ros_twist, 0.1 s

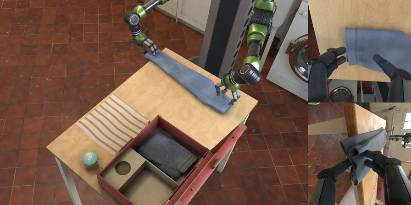R 489 -182 7, 6 89 -46, 2 45 89, 17, tips 0 -18 145, 12 17 146, -12 17 146. L 574 320 65, 0 -1 -100, -6 -100 1, 59, tips 0 39 145, 12 -37 146, -12 -38 146. Base. Camera 1653 581 1323, -52 -33 -79, -58 81 5

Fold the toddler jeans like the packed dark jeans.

right_twist: {linear: {x: 0.000, y: -0.006, z: 0.002}, angular: {x: 0.00, y: 0.00, z: 0.00}}
right_gripper: {position: 0.010}
right_thumb: {thumb_x: 0.000, thumb_y: 0.012, thumb_z: -0.005}
right_index: {index_x: 0.000, index_y: 0.000, index_z: 0.000}
right_middle: {middle_x: 0.000, middle_y: 0.000, middle_z: 0.000}
left_twist: {linear: {x: 0.000, y: 0.000, z: 0.000}, angular: {x: 0.00, y: 0.00, z: 0.00}}
left_gripper: {position: 0.059}
left_thumb: {thumb_x: 0.000, thumb_y: 0.000, thumb_z: 0.000}
left_index: {index_x: 0.000, index_y: 0.000, index_z: 0.000}
left_middle: {middle_x: 0.000, middle_y: 0.000, middle_z: 0.000}
cmd_vel: {linear: {x: 0.000, y: 0.000}, angular: {z: 0.00}}
